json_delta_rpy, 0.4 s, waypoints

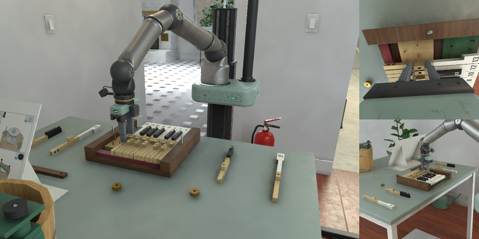R 690 -139 63, 0 1 -100, -100 0 0, 38. Base. Camera 1495 370 464, -88 -34 -34, -36 93 0

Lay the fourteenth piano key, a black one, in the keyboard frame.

{"arm": {"position": {"x": 5.9, "y": 7.4, "z": 24.4}, "rotation": {"roll": 0.0, "pitch": 0.0, "yaw": 0.3}}, "base": {"forward": 0.0, "left": -0.2, "turn_left": 0.0}}
